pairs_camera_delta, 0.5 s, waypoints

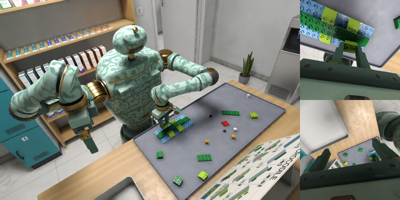R -186 110 528, 12 77 62, -36 -55 75, 110. L 78 130 899, 13 77 62, -74 50 -46, 30. Base. Camera 1542, -13 -77 -62

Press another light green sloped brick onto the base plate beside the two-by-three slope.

R: position x=+0 y=+0 z=+0 | L: position x=-3 y=+3 z=+33 rotation rx=+1.5 ry=+6.2 rz=+5.3 grip=-30 | base forward=+0 left=+0 turn_left=+0.0
